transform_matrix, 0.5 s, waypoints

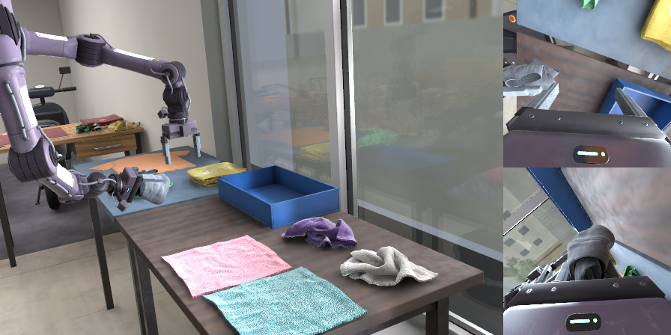R 471 67 107, 94 22 -25, -32 47 -82, 44. L 590 106 173, 0 0 -100, 97 23 0, 108. Base. Camera 49 -1496 544, 43 87 -25, 88 -46 -8
right matrix: 0.065 -0.322 0.944 0.471 -0.856 0.469 0.219 0.067 -0.513 -0.823 -0.245 0.107; gripper: 0.044
left matrix: -0.228 0.974 0.002 0.590 0.974 0.228 0.001 0.106 0.001 0.003 -1.000 0.173; gripper: 0.108
base: 0.000 0.000 0.000

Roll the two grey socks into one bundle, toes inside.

right matrix: 0.177 -0.274 0.945 0.476 -0.968 0.124 0.217 0.073 -0.177 -0.954 -0.243 0.108
left matrix: -0.228 0.974 0.002 0.590 0.974 0.228 0.001 0.106 0.001 0.002 -1.000 0.172
